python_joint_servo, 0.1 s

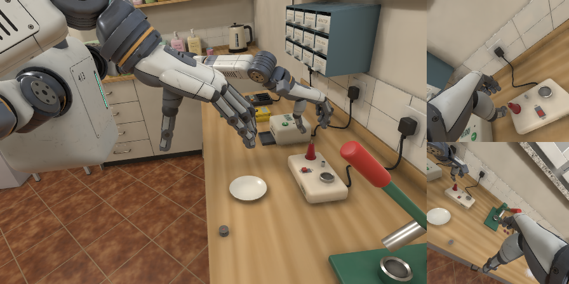R joints 23 101 6 121 -85 78 -148, 375 -315 314, 0 0 -100, 100 0 0, 96, tips 15 -12 123, 21 106 124, 4 106 125, -13 107 122, -28 104 102. L joints 78 -1 -73 45 35 -61 52, 660 -21 144, 16 0 -99, -99 0 -16, 40, tips 15 -20 124, 21 -74 125, 4 -76 125, -12 -77 122, -27 -79 109. Torso joints 640. Camera 389 -642 493, -1 87 -50, 99 -6 -12
right.servo_j([0.394, 1.758, 0.112, 2.113, -1.487, 1.355, -2.574])
right.gripper.move(0.096)
right.move_thumb(0.015, -0.012, 0.123)
right.move_index(0.021, 0.106, 0.124)
right.move_middle(0.004, 0.106, 0.125)
right.move_ring(-0.013, 0.107, 0.122)
right.move_little(-0.028, 0.104, 0.102)
left.servo_j([1.370, -0.023, -1.279, 0.779, 0.619, -1.072, 0.906])
left.gripper.move(0.040)
left.move_thumb(0.015, -0.020, 0.124)
left.move_index(0.021, -0.074, 0.125)
left.move_middle(0.004, -0.076, 0.125)
left.move_ring(-0.012, -0.077, 0.122)
left.move_little(-0.027, -0.079, 0.109)
torso.move(0.640)

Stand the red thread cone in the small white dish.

right.servo_j([0.392, 1.759, 0.113, 2.113, -1.486, 1.354, -2.574])
left.servo_j([1.356, -0.025, -1.284, 0.772, 0.608, -1.056, 0.914])
left.gripper.move(0.039)
left.move_thumb(0.015, -0.021, 0.124)
left.move_index(0.021, -0.073, 0.125)
left.move_middle(0.004, -0.075, 0.125)
left.move_ring(-0.012, -0.071, 0.122)
left.move_little(-0.027, -0.073, 0.110)
